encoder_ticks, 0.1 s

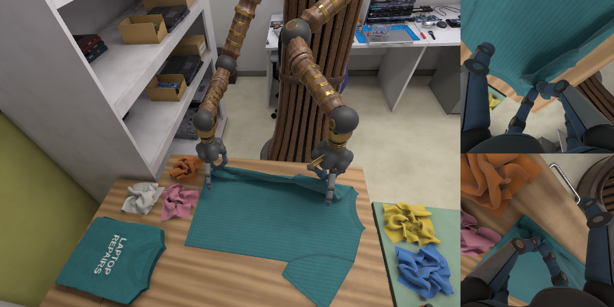R joints 63 27 -69 85 25 -95 -88, 631 -390 855, 0 0 -100, -8 100 0, 0, tips 0 -4 179, 115 0 177, -1 15 178, -115 0 177. L joints -63 62 101 89 -62 -80 63, 656 84 934, -1 0 -100, 8 -100 -1, 0, tips 0 10 178, 116 0 177, 0 -9 178, -115 0 177. Torso joints 553. Base. Camera 1244 -49 1699, -62 -26 -74, -26 96 -11
2759,2354,1268,3020,2330,962,1045,0,0,-4,179,115,0,177,-1,15,178,-115,0,177,1326,2753,3202,3061,1343,1142,2769,0,0,10,178,116,0,177,0,-9,178,-115,0,177,553,0,0,2048

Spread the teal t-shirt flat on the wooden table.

2733,2368,1278,2992,2340,980,1050,0,0,24,158,116,0,177,0,-24,148,-116,0,177,1372,2751,3191,2992,1338,1167,2788,0,0,-18,158,116,0,177,0,29,146,-116,0,177,554,0,0,2048
